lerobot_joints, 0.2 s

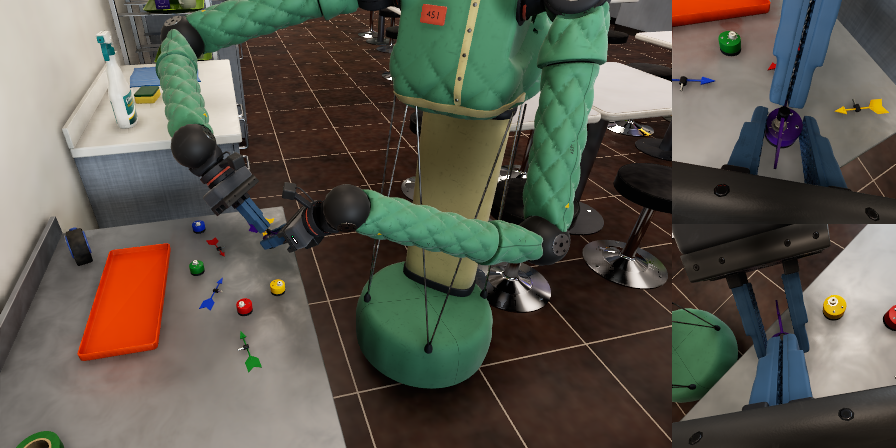R joints 63 56 -82 107 -72 54 -62, 686 -175 105, -10 67 -74, 99 14 0, 1. L joints 23 12 -39 105 57 -68 144, 679 -159 72, 12 -81 -58, -99 -15 0, 29. Torso joints 759. Camera 1257 354 639, -70 -43 -57, -52 85 0
{"right_j1.pos": 62.7, "right_j2.pos": 56.5, "right_j3.pos": -82.2, "right_j4.pos": 107.4, "right_j5.pos": -72.0, "right_j6.pos": 54.2, "right_j7.pos": -62.0, "right_grip.pos": 1, "left_j1.pos": 22.6, "left_j2.pos": 12.2, "left_j3.pos": -38.9, "left_j4.pos": 105.0, "left_j5.pos": 56.6, "left_j6.pos": -68.0, "left_j7.pos": 144.0, "left_grip.pos": 27, "t1.pos": 758.8}

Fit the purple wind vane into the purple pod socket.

{"right_j1.pos": 62.6, "right_j2.pos": 56.4, "right_j3.pos": -82.3, "right_j4.pos": 107.3, "right_j5.pos": -72.2, "right_j6.pos": 54.1, "right_j7.pos": -62.0, "right_grip.pos": 0, "left_j1.pos": 22.6, "left_j2.pos": 12.2, "left_j3.pos": -38.9, "left_j4.pos": 105.1, "left_j5.pos": 56.6, "left_j6.pos": -68.0, "left_j7.pos": 144.0, "left_grip.pos": 1, "t1.pos": 758.8}
